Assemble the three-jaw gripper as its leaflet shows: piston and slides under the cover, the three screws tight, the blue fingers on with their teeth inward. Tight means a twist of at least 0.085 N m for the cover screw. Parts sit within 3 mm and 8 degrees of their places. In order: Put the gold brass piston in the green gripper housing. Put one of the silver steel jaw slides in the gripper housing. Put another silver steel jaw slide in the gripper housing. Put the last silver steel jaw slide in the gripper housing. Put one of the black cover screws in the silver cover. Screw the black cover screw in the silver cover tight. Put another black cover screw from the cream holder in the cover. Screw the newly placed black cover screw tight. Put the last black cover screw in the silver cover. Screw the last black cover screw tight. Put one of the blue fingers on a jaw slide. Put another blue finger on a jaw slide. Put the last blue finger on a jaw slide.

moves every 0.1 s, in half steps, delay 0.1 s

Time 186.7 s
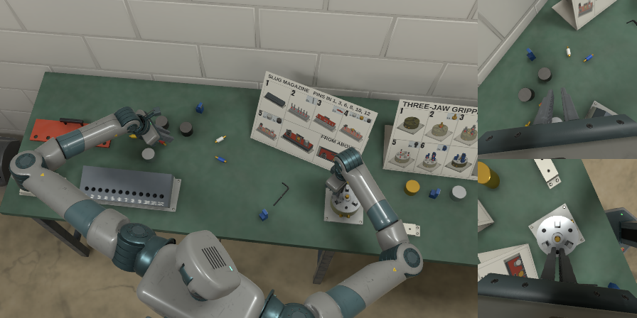C564 R566941423500600500428500431008e600888346 L413933478536591522553500415019e324855410

R499498496498410499507
R501498496500378500500
R503498499499372502500
R501500498499370502500
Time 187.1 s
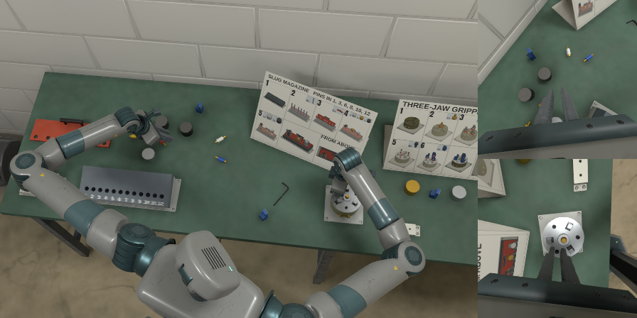C564 R566941423501600499483499402015e601884346 L413933478536591522553500415019e324855411

R501498498499370502500
R501498498499370502500
R501496498501370503500
R501498498501370503500
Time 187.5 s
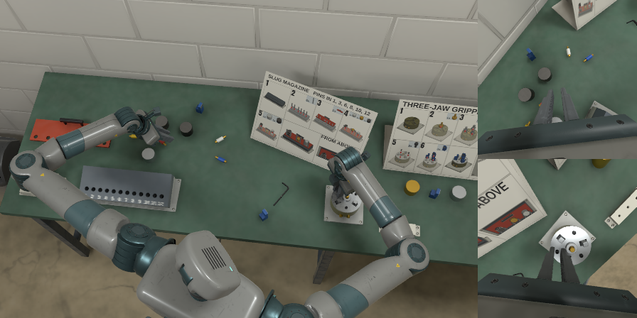C564 R566941423500600499559499419015e603879347 L413933478536591522553500415019e324855411

R501498496502370501500
R501498496500370500500
R501498496500370500500
R501498498499370502500
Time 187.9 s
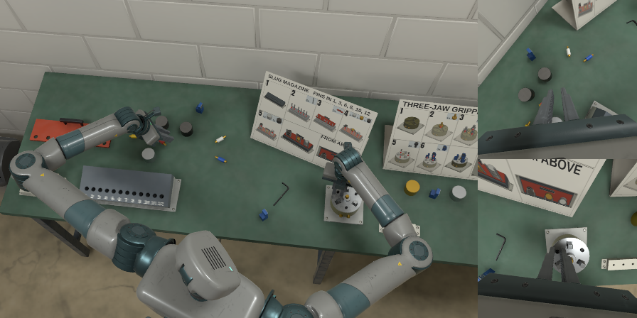C564 R566941423501600499599499487015e604876347 L413933478536591522553500415019e324855411

R501498498499370502500
R501498496499370502500
R501498498499370502500
R499498496499370502500
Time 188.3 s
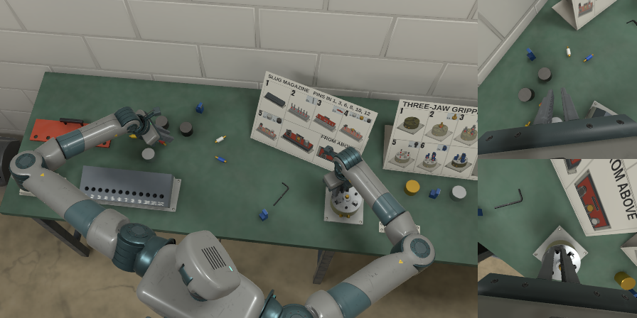C564 R566941423500600499578500563015e605872347 L413933478536591522553500415019e324855411

R499498497499370502500
R501498498502370501500
R501498498502372501500
R501498496499372502500
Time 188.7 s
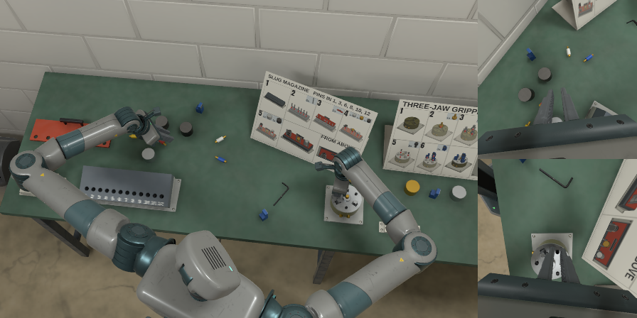C564 R566941423501600500508500600015e606869347 L413933478536591522553500415019e324855411

R501498496499370502500
R501498496499370502500e499480510
R501500498500378500500
R501498498500414500500
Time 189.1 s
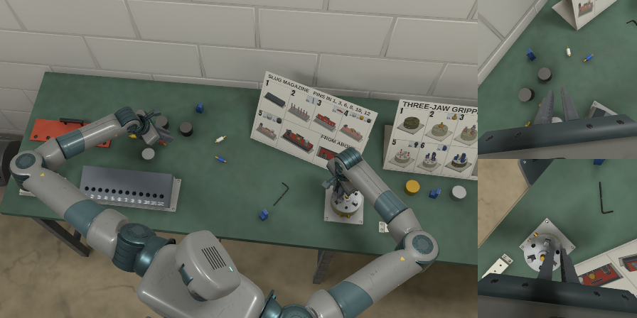C564 R566941423500600500435500576015e606866348 L413933478536591522553500415019e324855411

hold
hold
hold
hold
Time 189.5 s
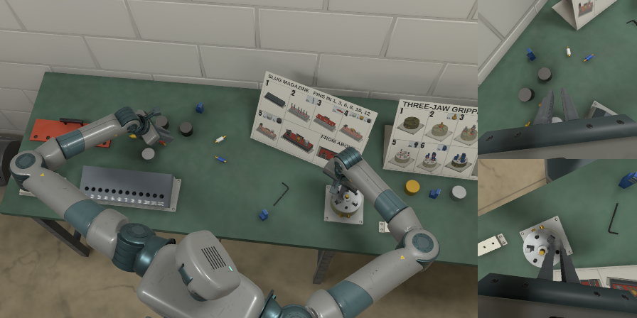C564 R566941423500600499422501562015e606865348 L413933478536591522553500415019e324855411

R501498498500544500485
R501498498500590500500
R501498496501622498500
R501498496501628498500
